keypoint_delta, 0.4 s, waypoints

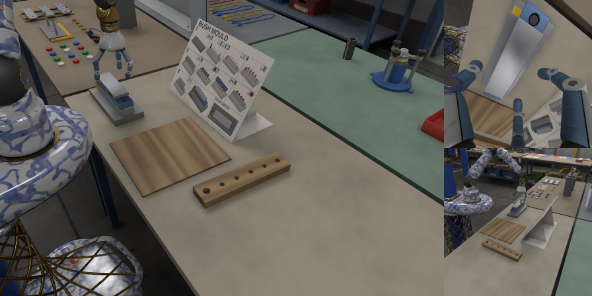R -354 570 1084, -1 100 -1, 81 2 59, 91, tips 0 -73 146, 40 23 147, -36 21 145. Base. Camera 707, 2 64 76, 100 -3 0

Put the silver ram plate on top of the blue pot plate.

R518446510486503495517498518t500500500i510506500m486509501 B500500500
